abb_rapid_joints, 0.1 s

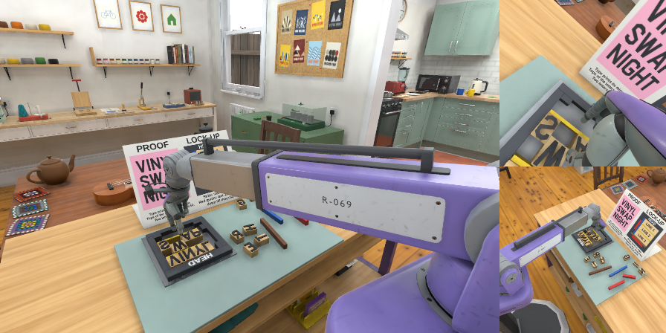R joints -26 81 173 -5 -65 18, 665 303 61, -34 -5 -94, 93 15 -34, 26, tips 15 17 122, 15 78 123, 6 37 87, -8 32 78, -18 32 70. Torso joints 708. Base. Camera -33 394 550, 83 -41 -38, -43 -90 1
MoveAbsJ [-25.8,81.2,172.6,-5.3,-64.8,18.1], vmax, fine, tool0;
g_MoveTo 26.0;
Set_thumb [15.1,16.5,121.5];
Set_index [15.4,78.5,123.1];
Set_middle [6.3,36.5,86.7];
Set_ring [-8.5,31.6,78.4];
Set_little [-18.0,32.1,70.3];
Set_torso [707.7];
Set_base [0.0,0.0,0.0];

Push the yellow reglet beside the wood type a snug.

MoveAbsJ [-25.3,81.7,186.9,-3.7,-69.4,17.0], vmax, fine, tool0;
g_MoveTo 25.9;
Set_thumb [15.2,16.7,121.5];
Set_index [15.3,78.3,123.0];
Set_middle [6.3,36.5,86.5];
Set_ring [-8.5,31.5,78.0];
Set_little [-18.3,32.2,70.2];
Set_base [0.2,0.0,0.0];
